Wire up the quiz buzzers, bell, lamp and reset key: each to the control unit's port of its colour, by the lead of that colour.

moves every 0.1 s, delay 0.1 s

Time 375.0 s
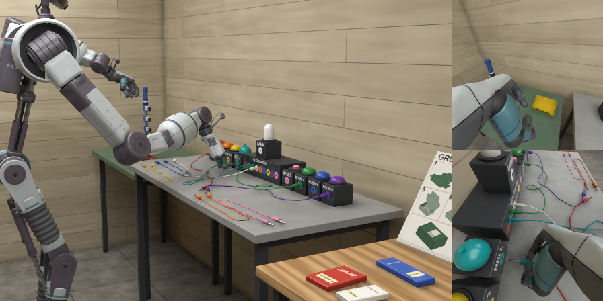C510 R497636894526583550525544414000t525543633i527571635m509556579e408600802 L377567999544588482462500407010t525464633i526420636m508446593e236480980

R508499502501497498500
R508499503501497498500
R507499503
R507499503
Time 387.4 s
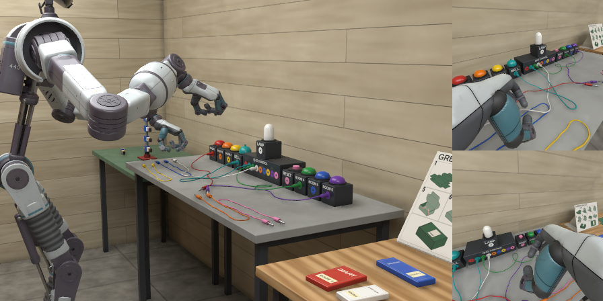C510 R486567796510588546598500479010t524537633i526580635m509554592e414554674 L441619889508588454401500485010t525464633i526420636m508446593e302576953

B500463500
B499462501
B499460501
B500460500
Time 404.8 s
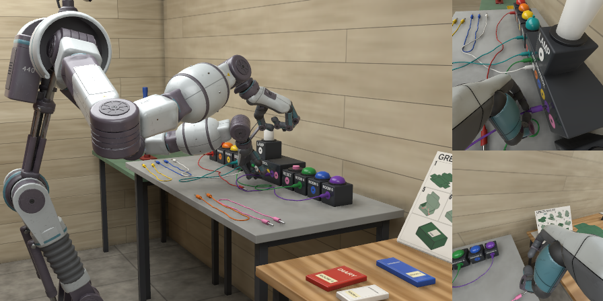C510 R541567690510588546598500479010t524537633i526580635m509554592e437550585 L537635826557581488545456422000t524456634i528432636m509445593e405596818

Lt500495499i500501499
Lt500499499i500502499
Lt501490494i502511494m500500498
Lt503481489i504519488m500501496
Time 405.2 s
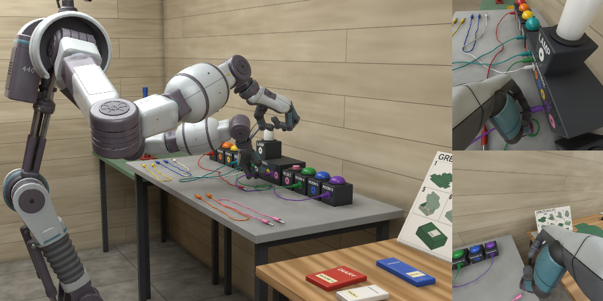C510 R541567690510588546598500479010t524537633i526580635m509554592e437550585 L537635826557581488545457422000t524454634i528433636m509445593e405596818

Lt504475484i505524483
L502500501t504476485m500500496
L506500504t504478487m500500496
L510500506t503480489i504519487m500500496
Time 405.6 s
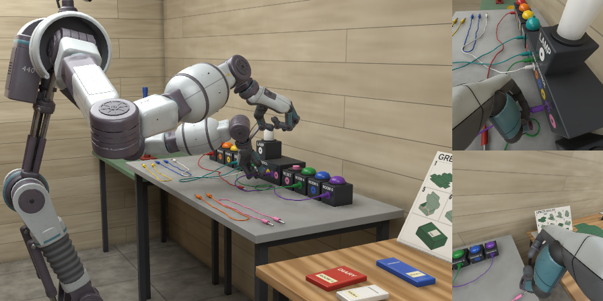C510 R541567690510588546598500479010t524537633i526580635m509554592e437550585 L537635826557581488545457422000t524449631i528438634m509446587e406596818

L513499507t505478487i505521485m500500496
L515499508t505479487m500500496
L515500507m500500496
L512499506m500500497
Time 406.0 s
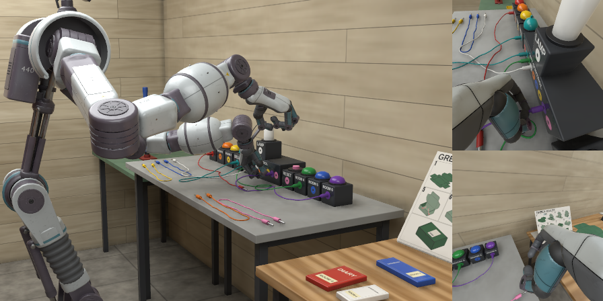C510 R541567690510588546598500479010t524537633i526580635m509554592e437550585 L540636827557581488545457422000t522448631i528437634m509446582e408594818

Lm500499498
L511499505m500499498
Lt507479487m500499499
hold
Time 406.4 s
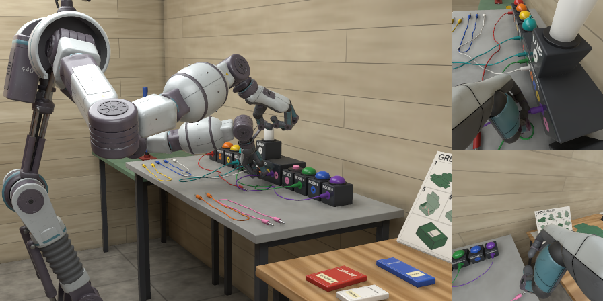C510 R540567690510588546598500479010t524537633i526580635m509554592e437550585 L540635828558581488545457422000t520448631i528437634m509445579e408594818

hold
L504499501
L500499498e498499503
L500500498
L500500498
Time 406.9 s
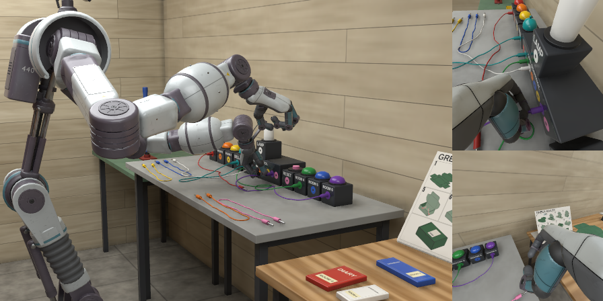C510 R541567690510588546598500479010t524537633i526580635m509554592e437550585 L540635828558581488545456422000t520448631i528437634m509445579e408595818

Lt506487492i503513490m500500503
Lt505502499i500496498m500502508
Lt503514503i498484501m500501509
Lt502516504i497482502m500500508
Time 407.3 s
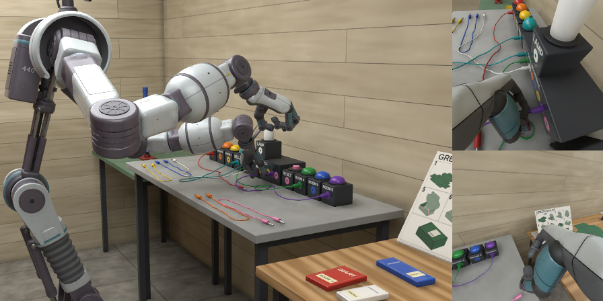C510 R541568690510588546598500478010t524537633i526580635m509554592e437550585 L540635827557581488545456422000t521449631i528437633m509445583e408594818

Lt502513502i498486502m500499507
Lt501505500i499496501
Lt501500499
L499498500i500502500
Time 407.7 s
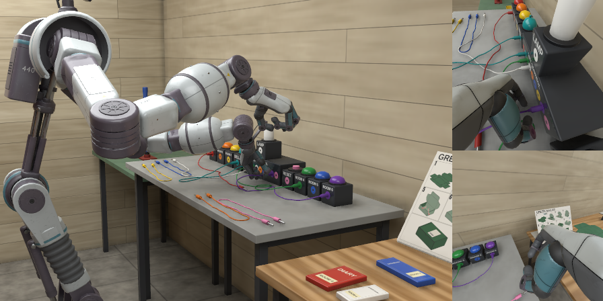C510 R541568690510588546598500478010t524537633i526580635m509554592e437550585 L540635827557581488545456422013t524465634i526418635m509445593e408594818

L496493501t500499500
L492487502
L488482501502500501500
L484481498503500502500
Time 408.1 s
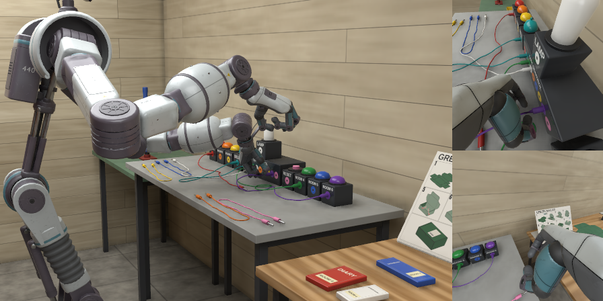C510 R541568690510588546598500479010t524537633i526580635m509554592e437550585 L538632828557581488545457422010t524464633i526420635m509445593e406595820

L479480493505500503500
L477480490507500504500
L480483490507500504500e495501506
L485488493505500503500
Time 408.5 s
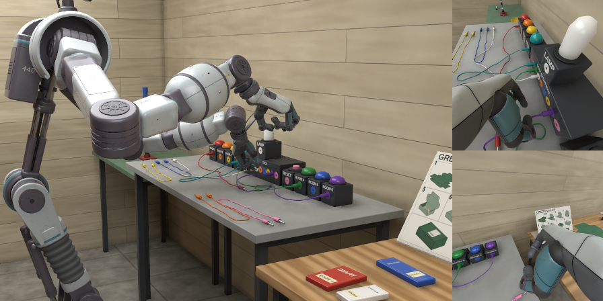C510 R541568690510588546598500479010t524537633i526580635m509554592e437550585 L529624825554584495547465419010t524464633i526420635m509445593e403597822

L492494497
hold
hold
hold
